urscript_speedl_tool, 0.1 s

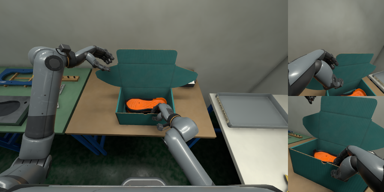R 53 573 324, -47 86 20, 2 -21 98, 10, tips 17 31 124, 24 56 125, 6 59 125, -14 58 121. L -156 336 445, 76 64 3, -6 12 -99, 42, tips 17 -17 123, 26 -77 125, 6 -75 125, -15 -79 121. Base. Head 0 52. Camera 711, 0 79 62, 100 0 0

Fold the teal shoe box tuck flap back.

speedl(in_tool([0.000, 0.000, 0.000, 0.00, 0.00, 0.00]), a=5) # right
rq_move(255) # right
set_thumb([-0.005, 0.024, 0.000]) # right
set_index([0.009, 0.015, 0.002]) # right
set_middle([0.000, -0.025, 0.000]) # right
set_ring([0.002, -0.018, 0.001]) # right
speedl(in_tool([0.042, -0.188, -0.112, 0.13, 0.66, 0.01]), a=5) # left
rq_move(161) # left
set_thumb([0.000, 0.000, 0.000]) # left
set_index([-0.011, 0.015, 0.000]) # left
set_middle([0.000, 0.015, 0.000]) # left
set_ring([0.001, 0.014, 0.000]) # left
set_base([0.000, 0.000, 0.00])
set_head([0.00, 0.00])
